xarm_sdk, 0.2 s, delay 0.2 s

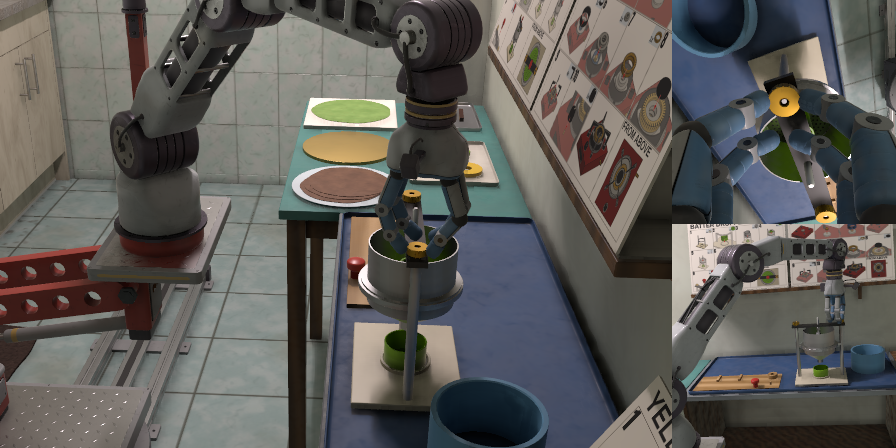R 770 -496 244, 0 1 -100, -96 29 0, 20, tips 18 -18 146, 18 19 147, -18 11 144, -18 -12 144. Camera 694 -1388 675, -3 91 -42, 100 4 2
arm.set_servo_cartesian([770.4, -495.6, 243.6, 179.9, 0.3, -107.1])
arm.set_gripper_position(137)
arm.move_thumb(18.5, -17.6, 146.3)
arm.move_index(18.4, 18.8, 147.1)
arm.move_middle(-18.4, 11.4, 144.5)
arm.move_ring(-18.4, -11.9, 144.5)

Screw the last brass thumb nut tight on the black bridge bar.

arm.set_servo_cartesian([776.7, -498.1, 243.4, 179.9, 0.3, -126.1])
arm.set_gripper_position(35)
arm.move_thumb(18.5, -9.6, 143.3)
arm.move_index(17.4, 4.7, 142.0)
arm.move_middle(-18.4, 6.4, 142.5)
arm.move_ring(-18.4, -6.9, 142.5)
